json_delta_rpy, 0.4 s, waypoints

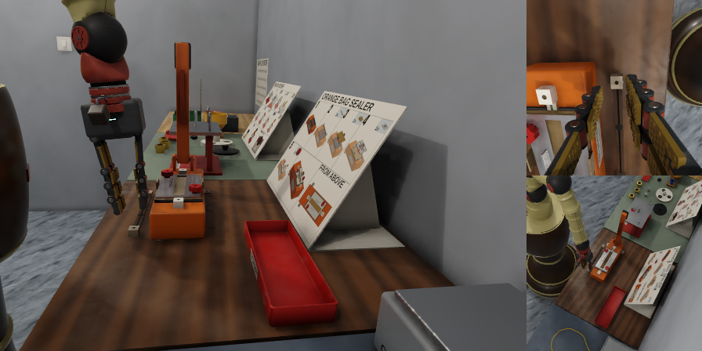R 363 -247 72, 11 -4 -99, -93 36 -12, 29. Base. Camera 242 -908 312, 50 82 -28, 86 -51 5

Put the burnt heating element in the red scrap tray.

{"arm": {"position": {"x": 0.2, "y": 0.9, "z": -45.5}, "rotation": {"roll": 0.1, "pitch": 0.1, "yaw": 0.0}}, "base": {"forward": -0.1, "left": 0.0, "turn_left": 0.0}}
